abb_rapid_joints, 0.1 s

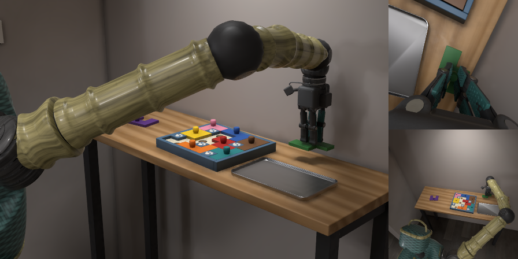R joints 131 48 36 78 -60 -77 -74, 834 -513 74, 1 0 -100, 100 -5 1, 15. Torso joints 480. Base. Camera -530 -1276 597, 71 63 -31, 66 -75 -1
MoveAbsJ [130.7,47.7,36.4,77.6,-59.6,-76.9,-73.5], vmax, fine, tool0;
g_MoveTo 15.1;
Set_torso [480.2];
Set_base [0.0,0.0,0.0];

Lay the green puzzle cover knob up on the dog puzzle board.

MoveAbsJ [133.1,47.6,36.8,82.2,-59.8,-77.4,-69.3], vmax, fine, tool0;
g_MoveTo 10.4;
